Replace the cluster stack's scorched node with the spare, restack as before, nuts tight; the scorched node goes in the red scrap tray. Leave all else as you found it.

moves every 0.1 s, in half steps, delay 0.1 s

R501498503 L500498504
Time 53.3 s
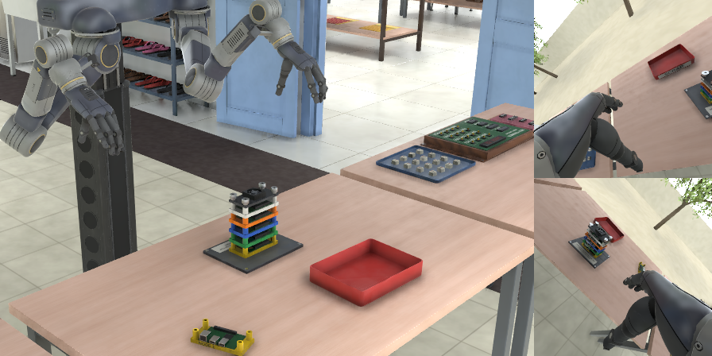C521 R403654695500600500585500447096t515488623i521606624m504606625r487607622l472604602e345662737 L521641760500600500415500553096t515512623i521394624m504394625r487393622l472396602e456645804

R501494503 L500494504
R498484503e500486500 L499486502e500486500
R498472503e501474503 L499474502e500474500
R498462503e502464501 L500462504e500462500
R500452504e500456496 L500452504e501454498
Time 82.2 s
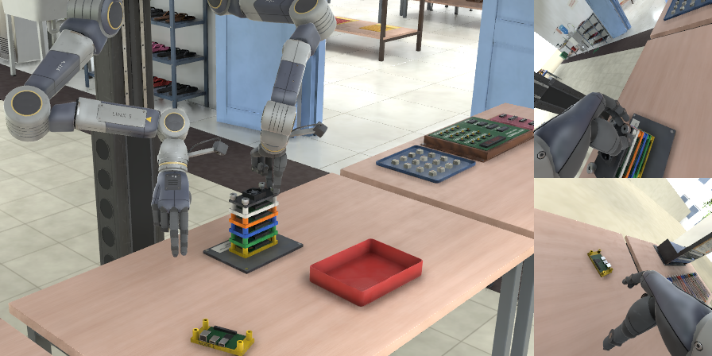C521 R455683631500600500506500400096t515488623i524605624m506606625r490540566l478539560e376622649 L506680696499600500515500401022t515472624i523435625m506435625r490460566l479461560e527584725

L497500503500610500500e479490481
L499498501499604499500e494492494
L499498501499570499500
L500498503500528500500
hold
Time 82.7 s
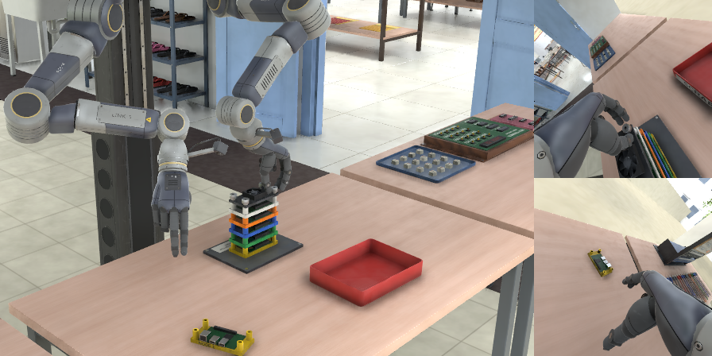C521 R455683631500600500506500400096t515488623i524605624m506606625r490540566l478539560e376623649 L505680696500600500428500430023t515472624i523435625m506434626r490460566l479461560e523582722

hold
hold
hold
L499498501499496499500t500495500i500505500m500506499
L500498500497494500500
Lt500495500i500505500m500506500
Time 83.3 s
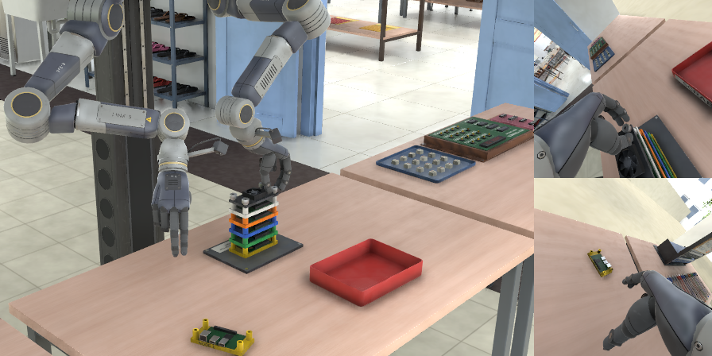C521 R455683631500600500506500400096t515488623i524605624m506606625r490540566l478539560e376622649 L505680695500600500429501430020t515471624i523436625m506436626r490460566l479461560e523581721

L500500503500496500500t500495500i500505500m500505500
L500500503500490500500t500501500i500505500m500499500
L500500503500480500500t500501500i500506500m500499500
L500500503500444500500t500494498i500502499m500504499l500500499
L500500503500406500500t501489497i499503498m500506498r500500498l500500497
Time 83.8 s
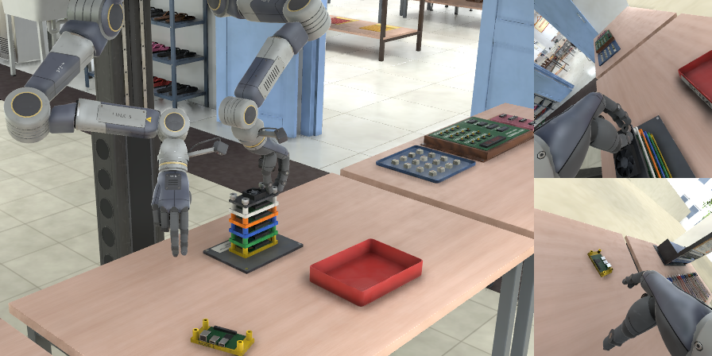C521 R455683631500600500506500400096t515488623i524605624m506606625r490540566l478539560e376622649 L505680695500600500440500420012t515469625i524443626m506440626r490460566l479461560e523582722

L500500503499390501500r500500497
L500498503499390501500i499504498m499505498r500500497l501500497
L500498503500390500500t502490497i499505498r500500497
L499498504500388500500t502489497i499506498m500506498r500500497l501499498
L499498504499388501500r500500497l500499498
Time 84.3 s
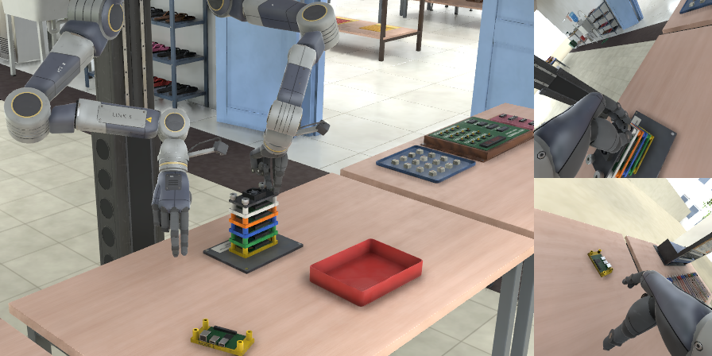C521 R456683631500600500506500400096t515488623i524605624m506606625r490540566l478539560e376622649 L505680695500600500538500408009t515466624i524442625m506442625r491460562l479461556e530590729

L500498503499388501500t501491498i499504499m500504498r500500497l500500498
L500500503500388500500r500500497l500500498
L499500504500388500500r499499498l500499498
L499498504500390500500m500505498l500499498
L500498503500390500500
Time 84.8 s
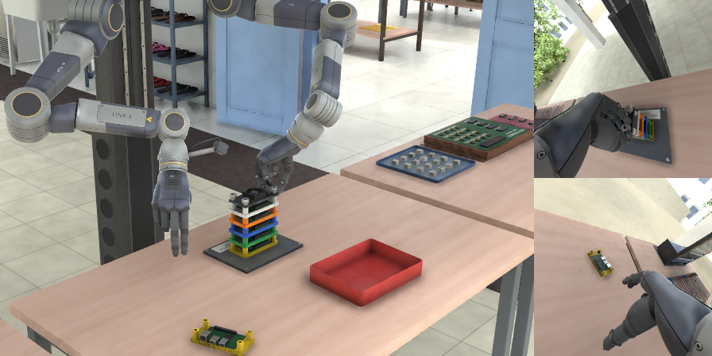C521 R456683631500600500506500400096t515488623i524605624m506606625r490540566l478539560e376622649 L505680695500600500599500489009t515466625i524443625m506442625r490460558l479459552e544593751

L500500503499388501500t502489497i498505498r500499499l500499499
L500500503497390500500t502488496m499506497e516450554
L499500501499402499500t502487496i498506498m499507497r500499499
L499500501500416500500i499506498r500498499
L496498499499428501500
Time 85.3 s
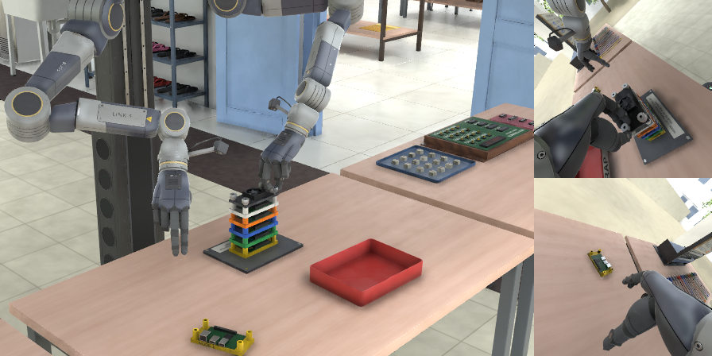C521 R456683632500600500506500400096t515488623i524605624m506606625r490540566l478539560e376622649 L505680696500600500564500577008t515465624i523442625m506442625r490458556l478458551e550581768

L499498499499448501500e467426420
L499498499499468499500e482472462
L500498500500476497500e493494484
L501498501500478497500
L500500500499478499500e497502491
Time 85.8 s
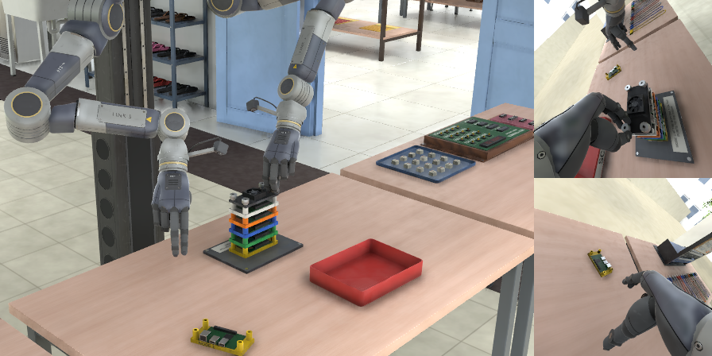C521 R455683631500600500506500400096t515488623i524605624m506606625r490540566l478539560e376622649 L505680695499600500530500595008t515466624i524443625m506442625r490457556l478458551e545566754

L500500500500478500500
L500498500500478500500e497502491
L500498500500478500500
L500500500500478500500t501489496i499505498m500505497e499508493
L500498500499464499500t500491497m500505498e504524501
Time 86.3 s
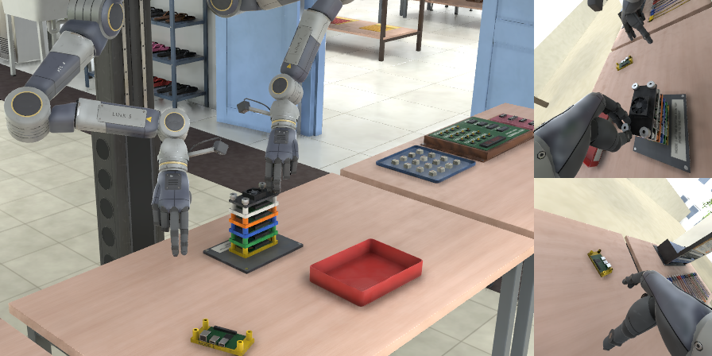C521 R455683631500600500506500400096t515488623i524605624m506606625r490540566l478539560e376622649 L505680695500600500507500600008t515466624i524442625m506442625r490457556l478458551e544566752

L500498500499430499500t501489497e510556504
L500500500500400500500t501488496
L501500501500388500500t501486496m500505498
L501498501500388500500e474586453
L501500501500388500500e465576447
